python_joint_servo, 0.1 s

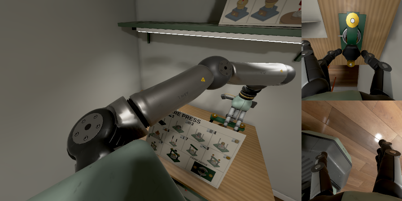R joints -22 19 -29 44 5 -15 147, 67 -350 375, 9 -12 -99, -43 -90 7, 126, tips 0 -75 145, 23 74 147, 0 74 147, -23 74 147. L joints 107 0 -135 39 -73 46 -28, 706 146 1038, 0 -1 -100, 92 39 0, 49, tips 0 34 145, 23 -99 133, 0 -33 147, -23 -100 131. Torso joints 762. Base. Head 58 41. Camera 99 71 1497, 41 64 -65, 84 -54 0
right.servo_j([-0.388, 0.324, -0.503, 0.774, 0.081, -0.270, 2.574])
right.gripper.move(0.126)
right.move_thumb(0.000, -0.075, 0.145)
right.move_index(0.023, 0.074, 0.147)
right.move_middle(0.000, 0.074, 0.147)
right.move_ring(-0.023, 0.074, 0.147)
left.servo_j([1.872, 0.004, -2.349, 0.679, -1.280, 0.795, -0.493])
left.gripper.move(0.049)
left.move_thumb(0.000, 0.034, 0.145)
left.move_index(0.023, -0.099, 0.133)
left.move_middle(0.000, -0.033, 0.147)
left.move_ring(-0.023, -0.100, 0.131)
torso.move(0.762)
base.move(0.000, 0.000, 0.000)
head.move(1.004, 0.709)

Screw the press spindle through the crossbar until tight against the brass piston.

right.servo_j([-0.383, 0.321, -0.503, 0.762, 0.081, -0.265, 2.574])
left.servo_j([1.863, 0.010, -2.310, 0.673, -1.307, 0.754, -0.031])
left.gripper.move(0.050)
left.move_index(0.023, -0.102, 0.129)
left.move_ring(-0.023, -0.102, 0.130)
torso.move(0.763)
head.move(1.002, 0.709)
